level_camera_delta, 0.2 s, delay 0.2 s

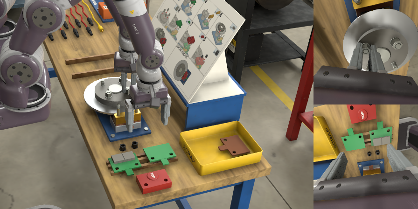R 23 909 1153, 0 100 0, -93 0 -36, 94. L -38 969 1408, 0 100 0, -100 0 0, 18. Base. Camera 1070, 3 59 81, 100 -6 0

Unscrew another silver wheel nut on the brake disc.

R500500500 L500500499500405500482 B500500500
